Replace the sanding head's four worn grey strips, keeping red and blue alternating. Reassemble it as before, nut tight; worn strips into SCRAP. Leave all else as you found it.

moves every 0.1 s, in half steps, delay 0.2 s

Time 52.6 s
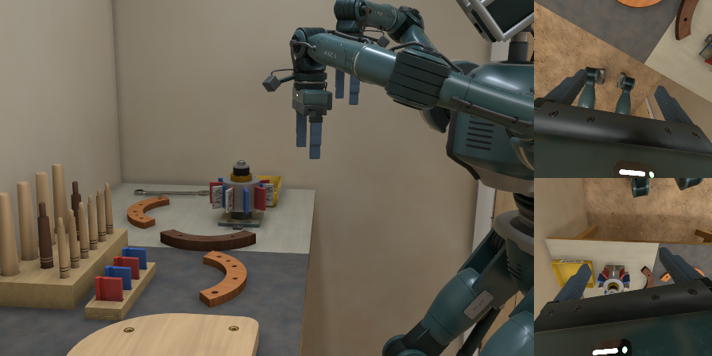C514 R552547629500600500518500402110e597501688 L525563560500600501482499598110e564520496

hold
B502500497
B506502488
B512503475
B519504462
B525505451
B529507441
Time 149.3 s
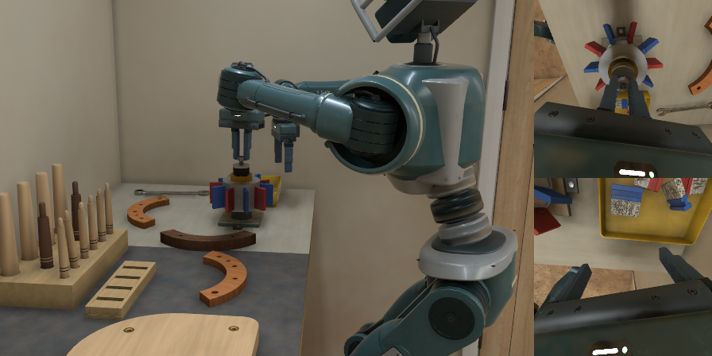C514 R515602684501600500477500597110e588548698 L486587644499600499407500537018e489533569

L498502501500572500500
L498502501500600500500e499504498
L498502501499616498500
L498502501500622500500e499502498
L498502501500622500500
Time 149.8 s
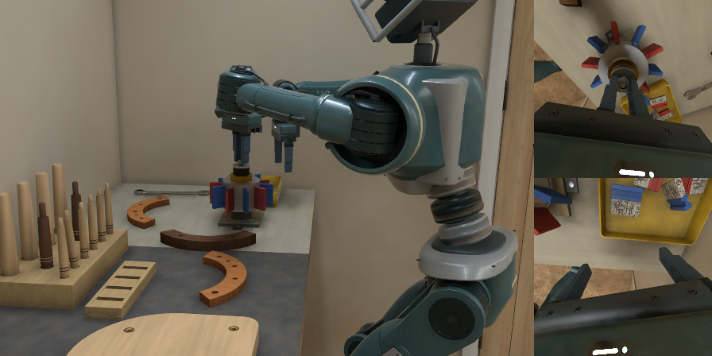C514 R515602684501600500477500597110e588548698 L486589644500600500441500580018e489535569

L497502499499622498500
L497502499499622498500e499504498
L496502500499622498500
L497502502500622500500
L497502502500622500500e500504500
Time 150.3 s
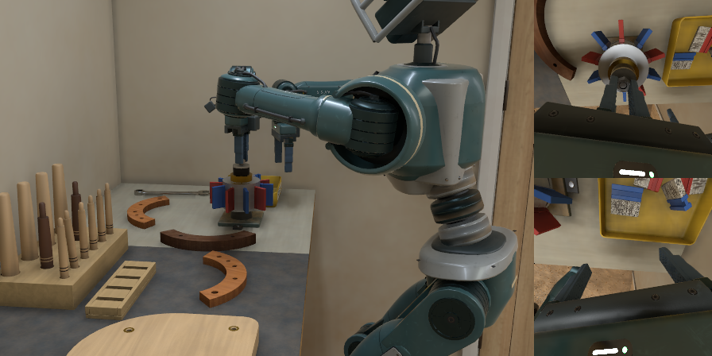C514 R515602684501600500477500597110e588548698 L486589644500600500546500589018e488536569

L497502502500624500500
L497502502500622500500
L497502502499622498500e502500503
L497502502499622498500
L498502504500622500500
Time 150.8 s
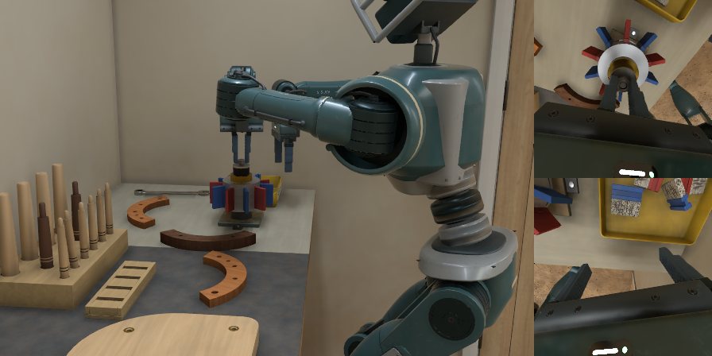C514 R515602684501600500477500597110e588548698 L486589644500600500600500499018e488537569

L498502504502622499500
L498502504502622499500e499502503
L498502504499622498500
L498502504500622500500
L498502504502622499500e500500504
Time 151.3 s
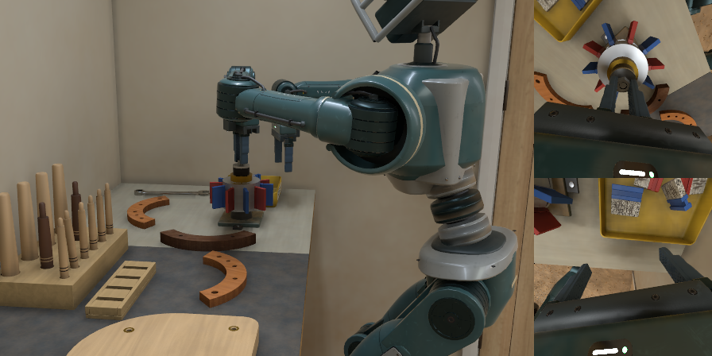C514 R515602684501600500477500597110e588548698 L486589644500600500544500410018e488538569

L498502504501622497500
L499502503500622500500
R498500501 L499502503500622500500
L499502503502620499500e499498503
L499502503501610497500
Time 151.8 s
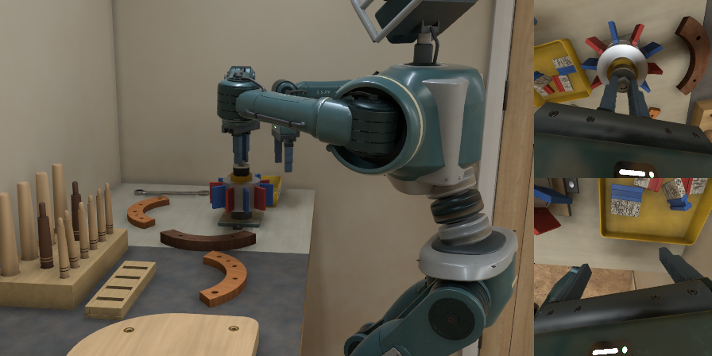C514 R515602684501600500477500597110e588548698 L486589644500600499439499421018e489539569

L499502503500570500500
L499502503500530500511
hold
hold
hold
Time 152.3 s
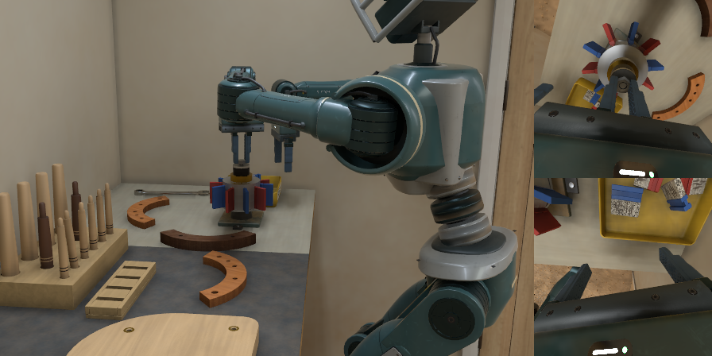C514 R515602684501600500477500597110e588548698 L486589644500600499404500474023e489539570

L500498500500494500500
L500498500500464500500
L500500500500428500500
L500500500501400502500e499496498
L500500500501386502500
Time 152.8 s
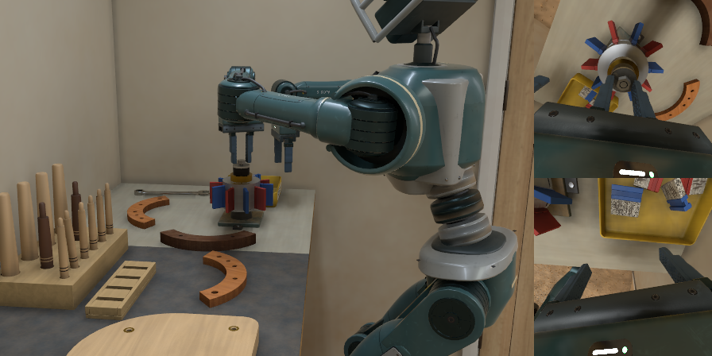C514 R515602684501600500477500597110e588548698 L486589644500600499410500457029e489539570

L500498500501380502500
L500500500500380500500e501494502
L500500500500378500500
L500500500500378500500
L500500500500378500500
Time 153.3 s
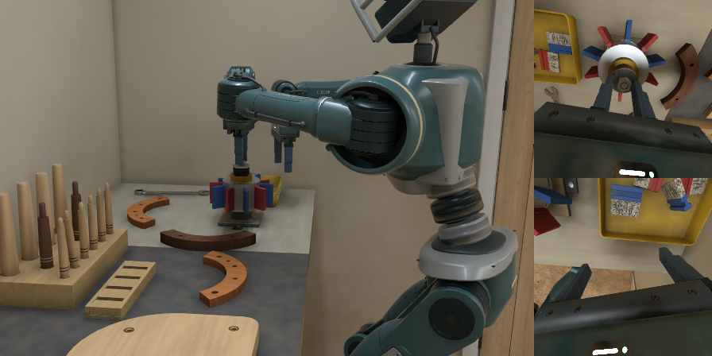C514 R515602684501600500477500597110e588548698 L486589644500600500492500400029e489538569

L500500500500378500500e500494500
L500500500499378503500
L499498498499380503500
L500498500500380500500
L500500500500378500500e501494502
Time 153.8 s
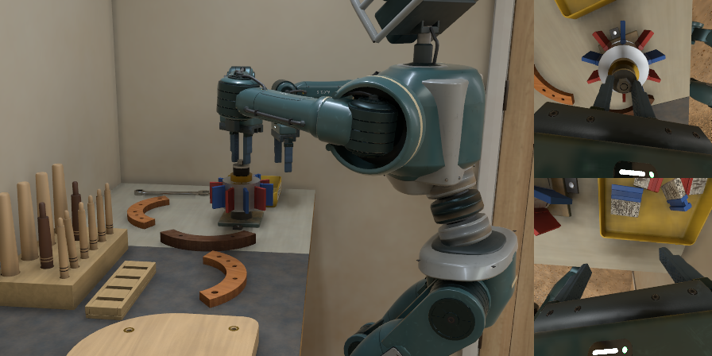C514 R515602684501600500477500597110e588548698 L486589644500600500586500449029e489537569

L500500500501378502500
L498498501501380502500
L498500501500380500500e502496499
L500500500500378500500
L500500500501378502500
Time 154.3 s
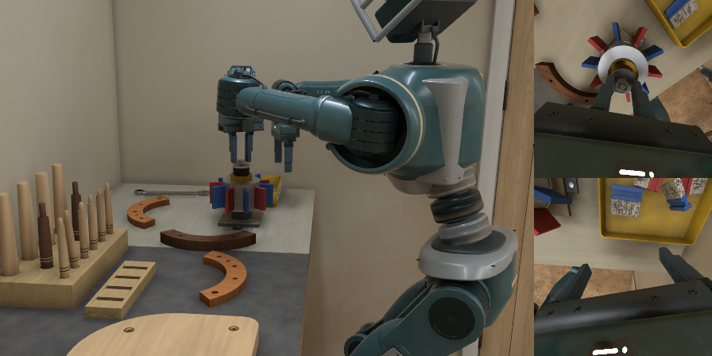C514 R515602684501600500477500597110e588548698 L486589644500600500584500554029e489537569

L499500498501380502500e500492500
L500500500500378500500
L500498500500378500500
L500500500500380500500e502492499
L500500500501388502500
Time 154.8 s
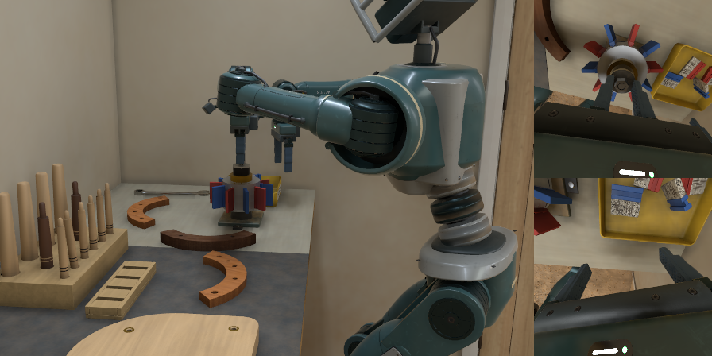C514 R515602684501600500477500597110e588548698 L486589644500600500489500599029e489535569

L500498500501426502500
L502500499500466500471
hold
L500500500500498500500
hold
